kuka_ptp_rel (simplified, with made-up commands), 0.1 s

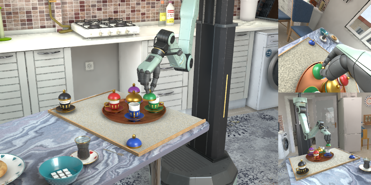R joints -33 9 121 -12 -91 14, 531 263 155, 5 2 -100, 97 24 5, 1, tips 19 41 148, 22 69 150, 8 54 75, -14 52 68. Torso joints 616. Base. Camera 1379 1518 671, -50 -80 -33, -85 53 0

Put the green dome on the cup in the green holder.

PTP_REL {A1 0.76, A2 -2.71, A3 3.53, A4 0.46, A5 -0.70, A6 -0.71}
GRIP(0.0)
